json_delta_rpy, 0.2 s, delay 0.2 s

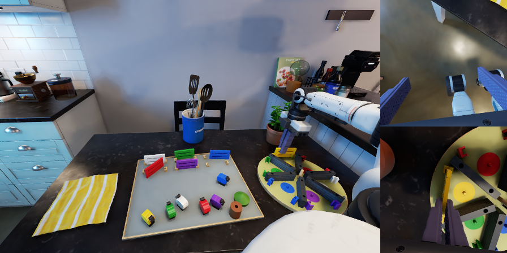R 265 -745 70, 2 3 -100, -77 64 0, 6. L 396 194 200, 0 0 -100, 0 -100 0, 128. Base. Head -42 31. Camera 137 -60 526, 64 -57 -51, -67 -74 0

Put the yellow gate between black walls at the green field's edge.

{"right": {"position": {"x": -0.4, "y": -0.2, "z": -3.4}, "rotation": {"roll": -0.1, "pitch": 0.1, "yaw": 0.0}, "grip": 0.00}}
